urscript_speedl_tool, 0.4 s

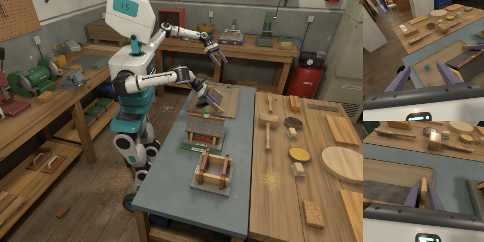R 243 827 1316, 69 70 -20, -27 0 -96, 32. L 326 675 1703, 58 62 -52, -67 0 -75, 89. Base. Camera 881, 0 59 81, 100 -1 0

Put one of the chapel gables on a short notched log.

speedl(in_tool([-0.001, 0.002, 0.001, -0.01, 0.00, 0.00]), a=5) # right
rq_move(255) # right
speedl(in_tool([0.000, 0.000, 0.000, 0.00, 0.00, 0.00]), a=5) # left
rq_move(78) # left
set_base([0.000, 0.000, 0.000])
